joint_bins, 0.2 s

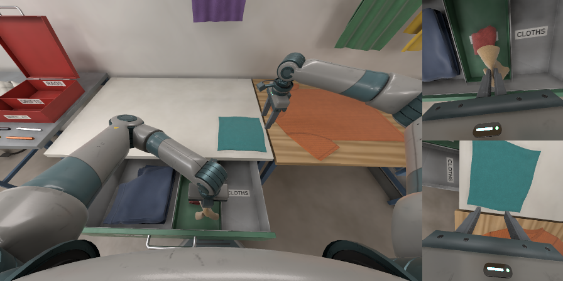R joints 88 45 -89 101 84 -87 -34, 637 -264 313, 9 0 -100, 100 0 9, 70. L joints 68 11 -104 135 65 -97 126, 294 20 168, 0 8 -100, 0 -100 -8, 8. Torso joints 694. Base. Head 0 51. Camera 131 -2 793, 62 0 -78, 0 -100 0

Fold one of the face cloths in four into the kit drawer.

128 128 128 128 128 128 128 140 124 125 118 117 124 130 126 10 128 128 128 128 128 128
